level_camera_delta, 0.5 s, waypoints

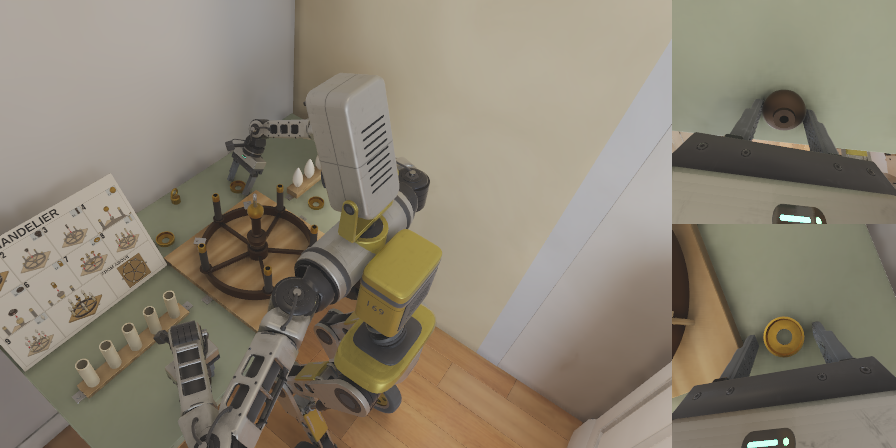R -234 1129 1183, -36 88 -32, -67 -1 74, 76. L -237 1132 499, 0 100 0, 67 0 74, 57. Base. Camera 1147, 6 74 67, 100 -8 0

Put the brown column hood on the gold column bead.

R500500500 L497480504500500500490 B500500500
